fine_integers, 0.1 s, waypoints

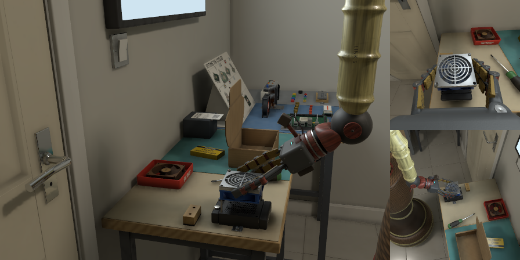R 510 -25 94, 79 25 -56, 30 -95 0, 91. Camera 104 754 506, 54 -78 -30, -83 -56 -3
50962,-2457,9415,-26295,-4034,-13902,9139

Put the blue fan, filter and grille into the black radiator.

50932,-2455,7045,-26328,-3906,-13990,8371
